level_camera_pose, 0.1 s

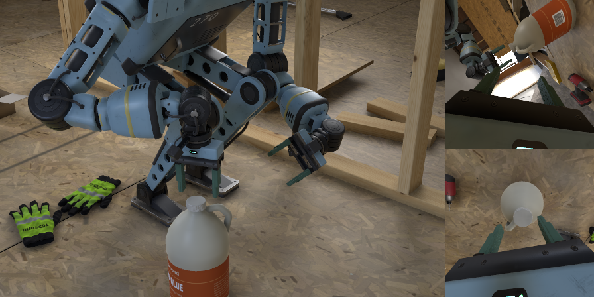R -68 760 1276, 0 100 1, -95 0 31, 72. L 141 806 1455, -69 8 -72, 53 73 -44, 79. Camera 1081, -1 46 89, 100 2 0
R483690569500600501405500531072 L535701614431508428553573456079

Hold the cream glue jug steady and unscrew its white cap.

R483690569499600500406499535072
